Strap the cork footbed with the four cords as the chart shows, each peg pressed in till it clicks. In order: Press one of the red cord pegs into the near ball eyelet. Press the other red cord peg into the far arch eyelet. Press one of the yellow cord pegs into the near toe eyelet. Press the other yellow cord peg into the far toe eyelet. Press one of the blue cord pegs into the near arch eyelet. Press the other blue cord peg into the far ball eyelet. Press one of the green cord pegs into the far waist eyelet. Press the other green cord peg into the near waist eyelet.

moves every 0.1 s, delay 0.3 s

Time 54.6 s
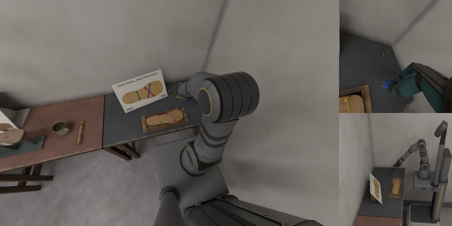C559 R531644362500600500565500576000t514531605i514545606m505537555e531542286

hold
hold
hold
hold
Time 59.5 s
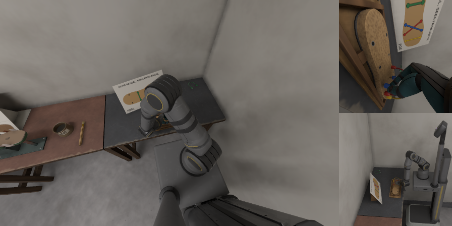C559 R502668338571570509493494600000t513531605i514545606m505537556e499560305

hold
Rm500500501
R502505499
hold
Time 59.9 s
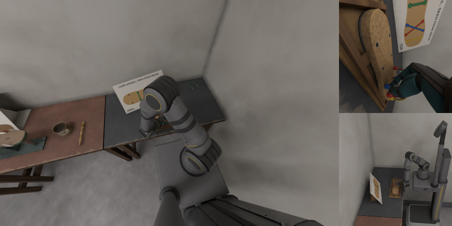C559 R501670338571570509493494600000t510532604i514546606m505537557e497562306

hold
R502503500t503505499i501493498m500500501
R501499500499500500500t503499500i500500499m500500503
R501497500500500500500t503493500i500507499m500500504
R501497500t502491500i499509499m500500504
R497493500500501500500t501492500i499510499m500500502
R491487500499504500500i499505500
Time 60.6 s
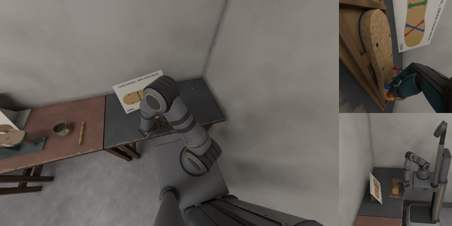C559 R501670338570570509493494600000t510532604i513546606m505537559e497562306

R487479501498509500500
R487474501497515501500
R491471503496519502500
R496469504496521502500
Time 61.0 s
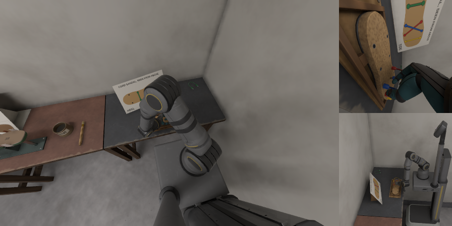C559 R500668337571570508495494600010t513524604i513555605m505537562e498561305

R501471510496521502500
R505475517496521502500
R508483525496521503500t500501500
R510490530496521503500
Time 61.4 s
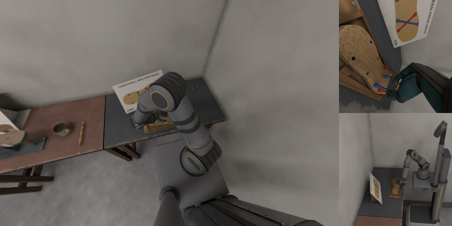C559 R496658337569572491515498599011t513523604i513555605m505537562e503557304

R511498532496521503500
R510505532497521503500
R509513528498521504500
R508521521498521504500
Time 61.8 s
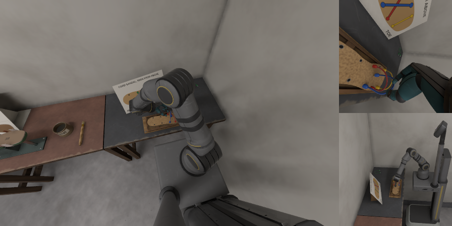C559 R498651344562573470540504592010t513523604i513555605m505537562e507556307

R506520512498516503500
R503512506499509502500
hold
hold
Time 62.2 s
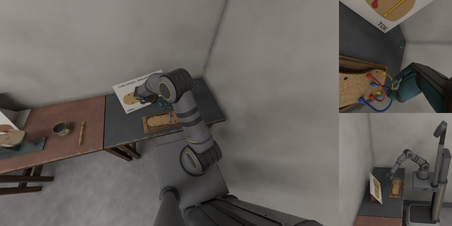C559 R500655353548574453562509578010t513524604i513555605m505537562e507563316

hold
R501500500
R501500501501502500500t500499500
R500500503502509499500t500504499i501495499
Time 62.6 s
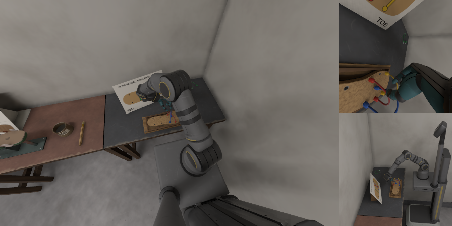C559 R501658354543574448568511573010t513524604i513555605m505537562e507566318

R500500505503516498500t500501500i500498500
R500501506503521498500t501505499i501495499
R501501506504523498500t501511497i501490497m500500497
R503502504504523497500t500501500i500499500m500499500
R504503502504523496500t500505499i501495499m500500499
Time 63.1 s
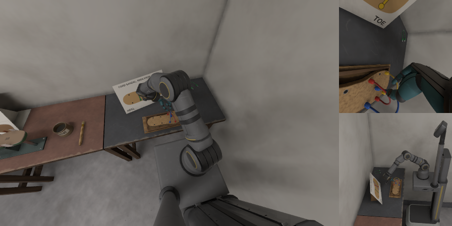C559 R500658355539574446574509566007t513526604i513553605m505537562e507568320

R505503500503523496500t499493502i499507502m500500502
R506503499503523496500
R507503498503523497500e502509506
R507503498503523496500
